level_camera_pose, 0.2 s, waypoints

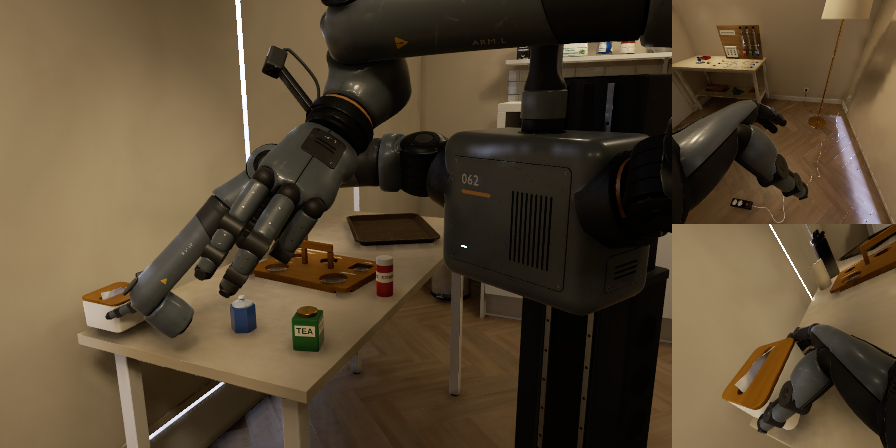R -475 456 1161, -90 29 34, 35 -1 94, 96, tips 17 -16 121, 30 110 120, 6 107 125, -18 106 121. L -92 135 462, -58 82 1, 2 0 100, 92, tips 17 8 123, 29 -101 125, 6 -101 125, -13 -40 67. Base. Camera 1269, -1 24 97, 100 3 0
R381614540410529534535499594096t500500500i500500500m500500500r500500500 L477534366442582501502500600092t500500500i500500500m500500500r500500500 B500500500

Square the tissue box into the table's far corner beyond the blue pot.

R380616540410529534535500594094t498517503i503490503m500475501r499492502 L477534366442582501502500600093t501500500r500500499
